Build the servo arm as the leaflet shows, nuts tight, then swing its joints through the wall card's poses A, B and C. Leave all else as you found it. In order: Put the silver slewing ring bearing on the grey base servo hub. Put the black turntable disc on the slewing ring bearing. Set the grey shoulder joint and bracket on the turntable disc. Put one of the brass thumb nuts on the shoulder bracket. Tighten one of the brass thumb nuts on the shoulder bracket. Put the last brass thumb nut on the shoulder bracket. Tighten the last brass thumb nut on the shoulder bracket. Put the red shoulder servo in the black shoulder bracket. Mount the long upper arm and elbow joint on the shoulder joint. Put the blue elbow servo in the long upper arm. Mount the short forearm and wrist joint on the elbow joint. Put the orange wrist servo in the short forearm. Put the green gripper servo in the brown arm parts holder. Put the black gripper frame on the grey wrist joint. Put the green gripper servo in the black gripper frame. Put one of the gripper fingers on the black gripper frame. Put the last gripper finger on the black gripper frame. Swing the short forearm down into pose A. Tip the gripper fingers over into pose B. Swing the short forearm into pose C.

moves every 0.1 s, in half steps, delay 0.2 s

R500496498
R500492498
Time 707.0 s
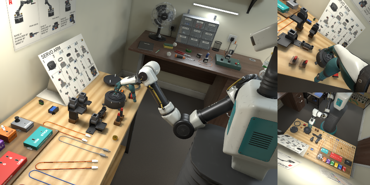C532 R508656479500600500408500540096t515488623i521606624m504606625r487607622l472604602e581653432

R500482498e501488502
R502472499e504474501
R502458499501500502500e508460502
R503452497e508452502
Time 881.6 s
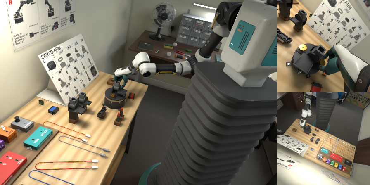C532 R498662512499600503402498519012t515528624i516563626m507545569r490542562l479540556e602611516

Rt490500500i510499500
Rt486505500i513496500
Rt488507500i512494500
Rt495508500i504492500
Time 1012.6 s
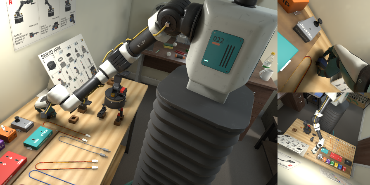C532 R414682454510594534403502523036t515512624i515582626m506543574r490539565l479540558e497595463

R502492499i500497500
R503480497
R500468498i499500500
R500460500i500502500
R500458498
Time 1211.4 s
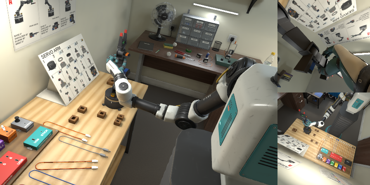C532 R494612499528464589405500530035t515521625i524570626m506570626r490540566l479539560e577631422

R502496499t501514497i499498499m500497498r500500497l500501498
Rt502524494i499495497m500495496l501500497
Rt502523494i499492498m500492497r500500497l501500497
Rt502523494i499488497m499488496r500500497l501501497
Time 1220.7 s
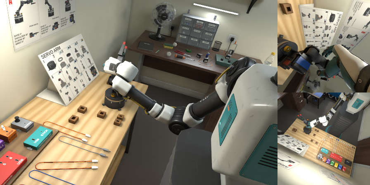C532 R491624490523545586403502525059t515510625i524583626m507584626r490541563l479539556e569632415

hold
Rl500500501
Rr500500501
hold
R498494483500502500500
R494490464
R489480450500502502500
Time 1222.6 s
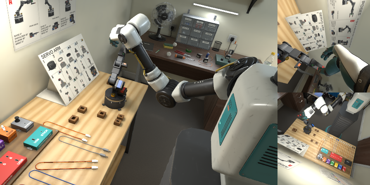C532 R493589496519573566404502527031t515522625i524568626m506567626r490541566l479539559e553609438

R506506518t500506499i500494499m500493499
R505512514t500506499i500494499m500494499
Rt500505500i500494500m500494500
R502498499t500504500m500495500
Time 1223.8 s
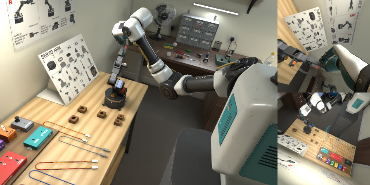C532 R494591502518576562404501527000t515540625i524550626m507551626r490541566l479539559e559607444

R511520540480498506500t501513495i498493497m499493496r500500497l501501498
R514522546473500508500t503522490i497490495m499490494r500500497l501500497
R514524546469500509500r500500497l501500497
R515528543467500509500r500500497
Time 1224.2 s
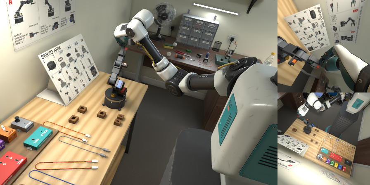C532 R496595509516583554403501526000t515542624i524549625m506549625r490541564l479539558e567603451

R512530536469500509500i497490496r500500497l500500498
R510528529473500508500r500500497l500500498
R507522520480500506500l500501498
R506510510489500504500r500501497l500501498
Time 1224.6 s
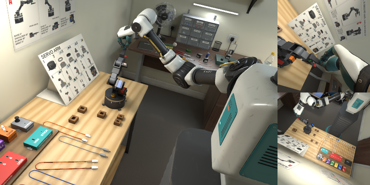C532 R499603517511593534403501526000t516543623i523550625m508549624r490540560l479539555e573597457

R503502503495500503500l500501498
hold
Rr499501499l500501499
Rr499501499l500501499
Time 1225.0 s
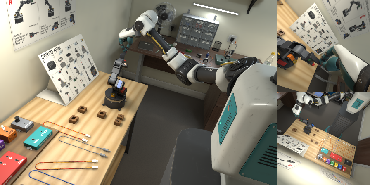C532 R499605519508596527403501526000t516543623i523550625m508549624r490541557l479540552e575595458

Rl500501499
Rr500501499
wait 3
R502506500494502501500
R505516505487502501500
R505528512481500504500
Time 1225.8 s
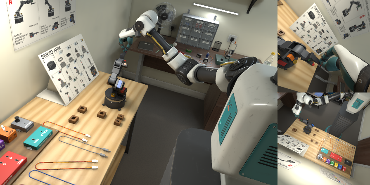C532 R499606519508596526404501526000t516543623i523550625m508549624r490543556l478542551e574595458

R507536514476500507500
R505544512473500508500
R506546508471500508500
R503544503473500508500
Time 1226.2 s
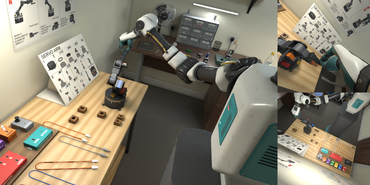C532 R500615521504600508404502526000t516543623i523550625m508549624r490543556l478542551e574593459

R502540499475502509500
R501532496480500507500
R501520494486500505500
R501508494493500502500
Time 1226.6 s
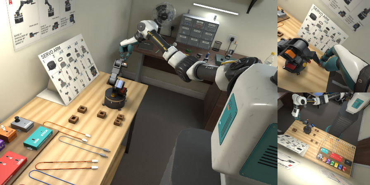C532 R500623521499600492404501527000t516543623i523550625m508549624r490543556l478542551e573592459

hold
hold
hold
R502478499502500499500
R500458498505500497500
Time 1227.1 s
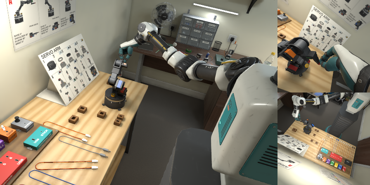C532 R500624521498599489404501526000t516543623i523550625m508549624r490543556l478542551e573591459

R496438493515500495500
R490430481526500494500
R483430467535500492500t501513494i498495497m498495496r500499502l500499501
R476434453535500490500t500502499i500504501m499501499r500499503l501498505
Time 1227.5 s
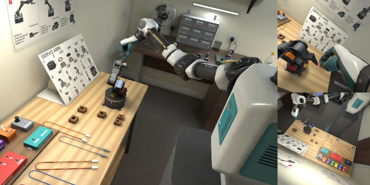C532 R499616521500600496404501527000t516543623i523550625m508549624r490543556l478542551e572591459

R472452438535500490500t499482501i501515501m499518501r500498508l500499506
R472468428535498490500t499492501i501510501m499508501r500499505l501499507
R478490419535498490500t499482501i500512499m499517501
R481502415537500490500t500496500i500504499m500504500r500500502l501499503
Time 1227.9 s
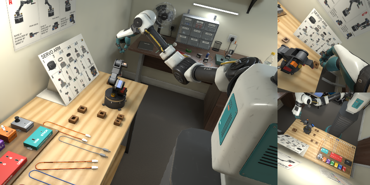C532 R494605512507598521404501527007t515536624i524558626m507558625r490541562l478540556e569598455

R486512412537500490500t500485500i500514499m500515500r500500502
R488516413537500490500t500483500i500519500m500517500r500500502
R489518415535500492500i500516500r500500502
R492518420533500491500t500491500
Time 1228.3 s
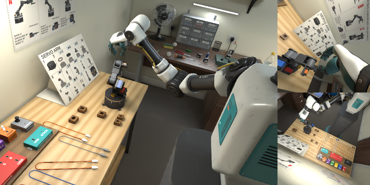C532 R490606497513588545404501527034t515523624i524571625m507572625r490540565l479539560e562612441

R495514433529500492500
R498510448524500493500
R500512467520500494500
R502516482515500495500
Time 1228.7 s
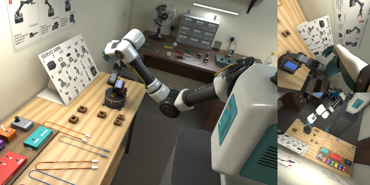C532 R489609483517576562404500527058t515510624i524583625m506583625r490540566l479539560e557623422

R504522499511500496500
R506520510507500498500
R504512509
R503502503
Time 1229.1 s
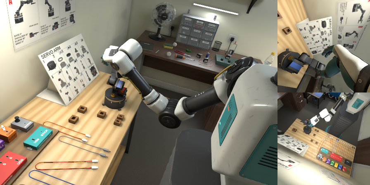C532 R489613481520569570404500527058t515510624i524583625m506583625r490540566l479539560e559627417

hold
hold
hold
R504508509
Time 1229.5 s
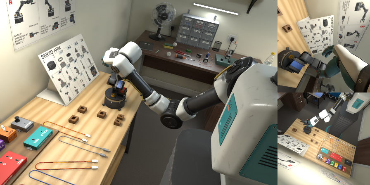C532 R489615482520569570404501527058t515510624i524583625m506583625r490540566l479539560e560627418

R506518520
R510526529
R510526529
R510526527
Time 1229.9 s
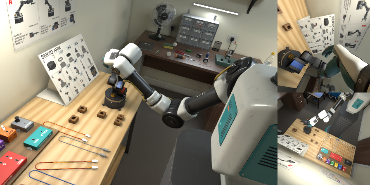C532 R490618486520569570404501527058t515510624i524583625m506583625r490540566l479539560e563627421

R507522522
hold
R503502503
R502496499
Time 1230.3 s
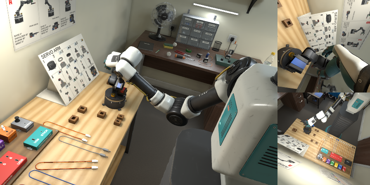C532 R492623491520569570404501527058t515510624i524583625m506583625r490540566l479539560e567627424

Rt500513500i500488500m500488500
hold
Rt500512500i500488500m500488500
Rt500510500i500488500m500488500
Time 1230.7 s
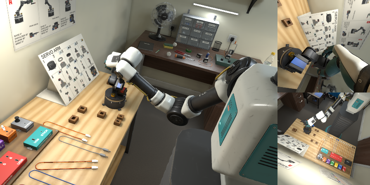C532 R492623491520569570404501527040t515519625i524574625m506574625r490540566l479539560e568627424

Rt500503499i499499499m500499499
Rt501512497i499496498m500496497r500500497l500500498
Rt502521494i498493497m499493496
Rt502522494i499490498m499491497r500500497l501500497
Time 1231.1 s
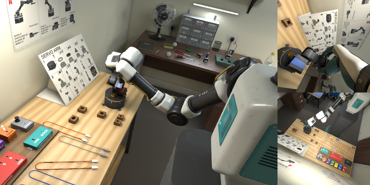C532 R492623491520569570404501527034t515522624i524571625m507571625r490540565l479539559e568627424

Rt502522494i499488498m499489497r500500497l501501497
Rr500500497
Rr500500497l500500498
Rr500500497l500500498
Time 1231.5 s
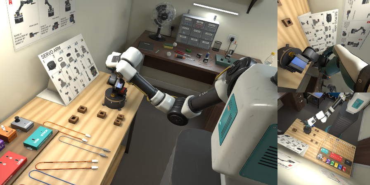C532 R492623491520569570404501527033t515523624i524570625m506570625r490540561l479540556e568627424

hold
R500496498498500501500r500501497l500501498
R501494504493504502500
R502490511489510504500
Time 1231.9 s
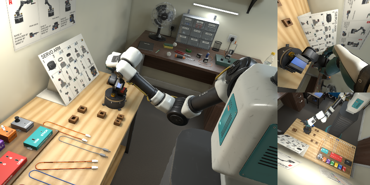C532 R492623491519570569404500527033t515522624i524570625m506570625r490541558l479540553e568627425

R501488521485518505500r499501499l500501498
R503486532480522507500
R507486539477526511500
R511488542474528512500t503524494i498492498m500491498r500502499
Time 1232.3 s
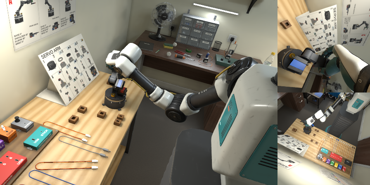C532 R492623493523577560407501536033t514521624i524568625m506569624r490542557l478541551e565623429

R514490538476528513500
R516490537476528513500
R521492534476528513500t507525493i499493498
R527494533478530515500
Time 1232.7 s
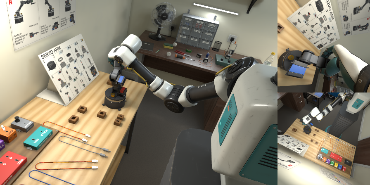C532 R494622501524589538415500553033t511521624i524567625m507570625r490543556l478541551e564617437

R532496530478530515500
R534498529477530517500t508524494m498488497
R537502525479530518500
R538504521479530518500t506522494i498489497
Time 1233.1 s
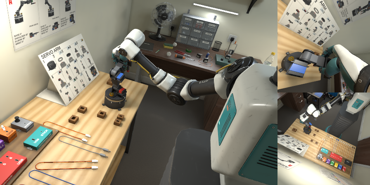C532 R498622505519596522425500566033t513523624i524570625m507572625r490543556l478541551e569612444

R541506518481530520500
R541508516481530520500t505520494m499486495
R542510512483528521500
R537510507485526519500
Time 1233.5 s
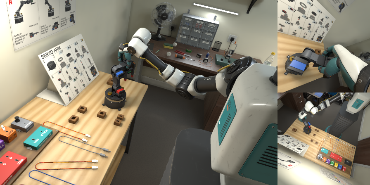C532 R504624509508599507438500579033t516524624i524571625m507572626r490543556l478541551e581608451

R532508504488522516500
R523506499491516512500t502520495i498487497
R515502499
R509500498
